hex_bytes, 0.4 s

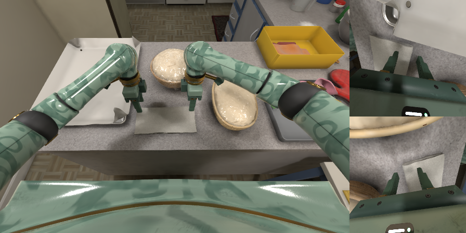R 67 500 351, -1 99 -12, 4 -12 -99, 48. L -143 501 345, 6 99 -12, -3 12 99, 48. Base. Head 0 60. Camera 548, 0 87 50, 100 0 0

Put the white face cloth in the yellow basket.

7FE7E19287F18007FF90180D82B92881E80680290E800800800800800
